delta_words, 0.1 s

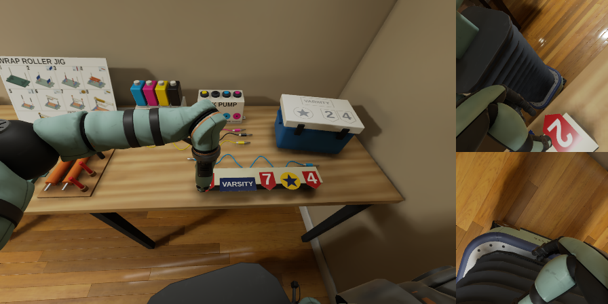R 205 946 -39, -88 45 14, 43 89 -18, 81, tips 13 -10 103, 18 89 104, 3 90 105. L -53 422 255, -2 89 45, -4 -45 89, 22, tips 13 -15 104, 13 -63 105, 5 -37 62. Base. Head -15 42. Camera 1349, 3 76 64, 100 -4 0

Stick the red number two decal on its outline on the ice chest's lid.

R right 0t500500500i500500500m500500500 L right 1 down 22 tipaway 0t500500500i500500500m500500500
